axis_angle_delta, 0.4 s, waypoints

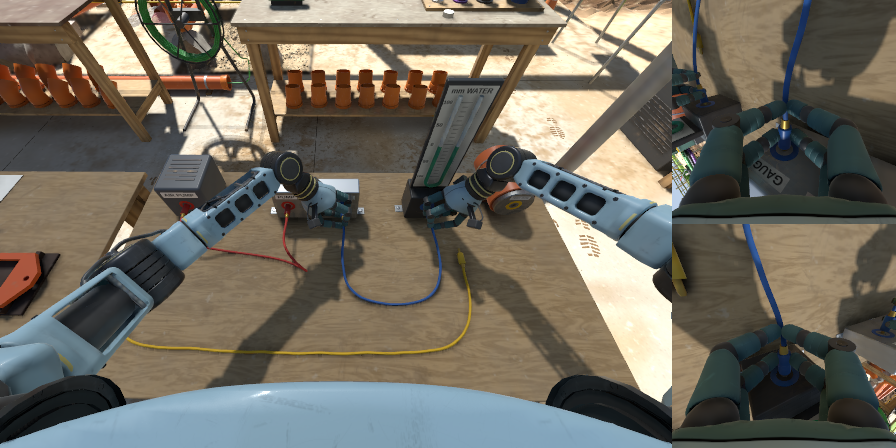R 503 -248 66, 1 44 -90, 4 90 44, 0, tips 18 -10 127, 19 5 126, -19 12 128, -19 -12 129. L 507 -18 67, -1 -59 -81, -1 81 -58, 0, tips 19 9 127, 19 -5 126, -19 -11 128, -19 13 129. Base. Head 0 57. Camera 118 -1 644, 54 0 -84, 0 -100 0

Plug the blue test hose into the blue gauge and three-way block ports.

right position: 1.7 0.0 0.1; rotation: -0.15 -0.96 -0.23 0.2; thumb: 0.0 2.6 -1.7; index: 0.0 -3.4 -3.0; middle: 0.0 -4.1 -3.4; ring: 0.0 4.1 -3.4
left position: 1.7 0.0 0.2; rotation: 0.08 -0.77 0.63 0.7; thumb: 0.0 -2.6 -1.7; index: 0.0 3.4 -2.9; middle: 0.0 4.0 -3.4; ring: 0.0 -4.3 -3.5
base: -0.1 0.0 0.0
